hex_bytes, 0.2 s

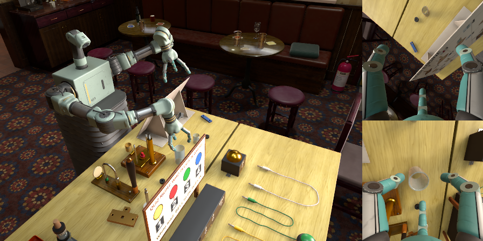R -42 943 1090, 24 97 -1, 48 -12 -87, 84, tips 0 -50 147, 44 25 147, -43 25 147. L -52 722 1449, 31 94 -11, -78 19 -59, 142, tips 0 82 147, 71 -41 147, -71 -41 147. Base. Camera 1085, -2 59 81, 100 3 0

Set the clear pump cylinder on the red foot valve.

7C87DE8E680080080091E8008728007A47C780085C7C7800800800800800800800000800800800800800800800800800800800800
